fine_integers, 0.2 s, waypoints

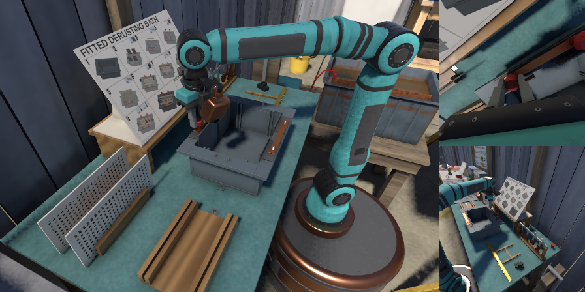R 495 357 156, 0 0 -100, -23 -97 0, 27. Base. Camera 84 910 639, 39 -65 -65, -86 -52 0
49479,35668,15551,31206,-3568,58,2670,0,0,0

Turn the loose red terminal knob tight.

49437,35623,15572,28223,-13725,43,0,-1,-3,-1
